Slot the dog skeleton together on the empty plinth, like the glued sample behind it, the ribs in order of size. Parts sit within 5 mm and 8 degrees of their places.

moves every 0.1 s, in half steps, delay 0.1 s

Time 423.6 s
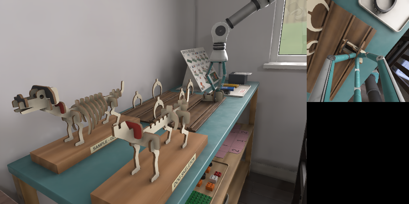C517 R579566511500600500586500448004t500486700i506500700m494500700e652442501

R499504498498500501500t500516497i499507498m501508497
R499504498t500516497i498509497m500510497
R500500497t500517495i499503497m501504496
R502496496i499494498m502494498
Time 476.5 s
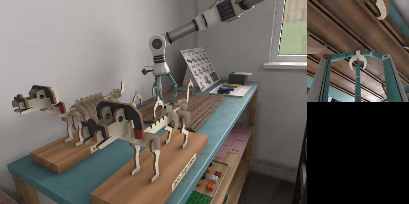C517 R509576500509600501536496593039t500478700i519511700m471517700e586469501

R503504498
R503510498
R503516498
R503516498
R503512498
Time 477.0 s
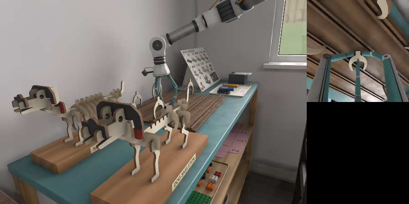C517 R510578500509600501536496593039t500478700i519511700m471517700e586470501

R502508499
hold
hold
Ri501500500
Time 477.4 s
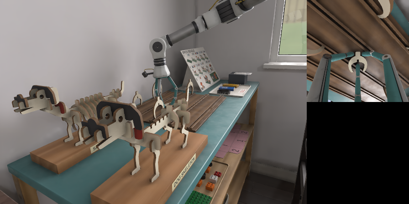C517 R510580501508600501536496593039t500478700i519511699m471517700e586470500

hold
Ri502500500
Rt500499500
Ri503500501
hold
Rt500507500i495496501m510494499
Rt500513500i490493502m510494500
Rt500513500
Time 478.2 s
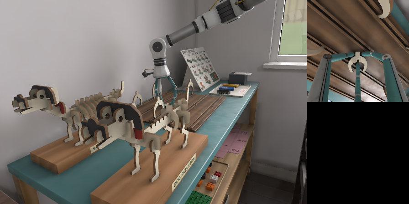C517 R510580501508600501536496593031t500482699i517510700m476514700e586470500

Rt500503500i489493501
Rt500499499i490492498m503498499
Rt500497498i490492496m504497499
Rt500497497i495494495m505497498
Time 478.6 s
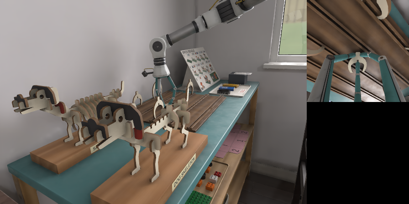C517 R509579501508600501536496593022t500485700i512507702m480511700e586470500

Ri500498496m506498498
Rt500502499i503500497m506500498
Rt500505501i503503497m506502499
R502498496
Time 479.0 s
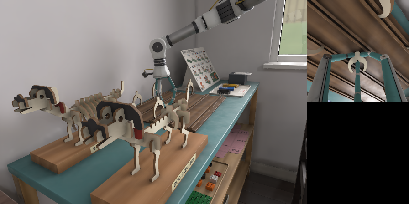C517 R510580501509600501536496593022t500483698i514506698m483510698e586471500

Rt500502502i497503503m496501502
Rt500502503i489499503m492499503
Rt500501503m490497503
Ri490496501m493496501
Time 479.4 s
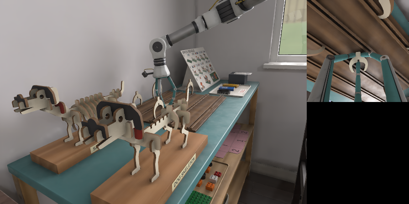C517 R509579500508600501536496593024t500486701i513509701m478512701e586470500

Rt500499499i491496499m500496499
R504500499t500497497i492495497m505500498
R506496498t500494496i495495495m509502497
R505488496t500497496i500498496m514504496
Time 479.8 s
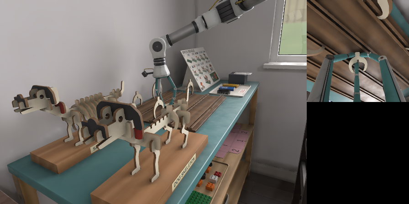C517 R509579501508600501536496593025t500482700i511506701m476510701e586470500

R503478498t500502497i503501497m515502496
R502470499t500506499i504504498
R503468498t500504502i504506500m505497499
R503476498t500502503i499506502m496494502
